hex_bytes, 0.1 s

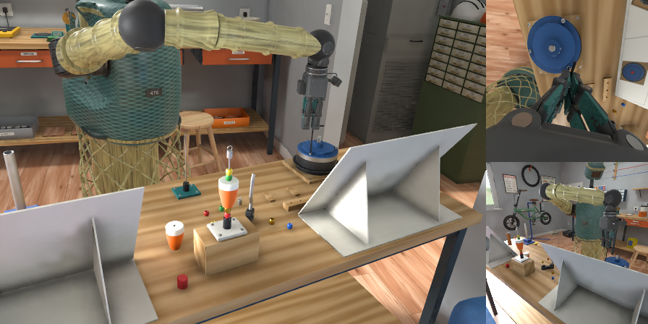R 225 432 1172, 1 100 0, 6 0 -100, 3. Camera 613, 2 44 90, 100 -5 0

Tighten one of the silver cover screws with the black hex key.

8017E180080080DA6FFFF
